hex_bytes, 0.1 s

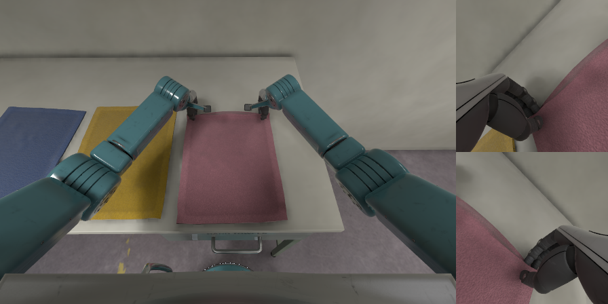R 122 559 517, 0 100 1, 0 -1 100, 11, tips 16 36 123, 21 60 124, 4 63 125. L -123 559 512, 0 100 0, 0 0 -100, 5, tips 16 -40 121, 21 -58 124, 4 -61 124. Base. Head 0 57. Camera 1375, 0 84 54, 100 0 0

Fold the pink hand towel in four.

800800800800800800FFF80683C7EF8007D77F38007E87FA800800800800800800FFF8067E47F67FA8177FC80080D7FB800800800800800
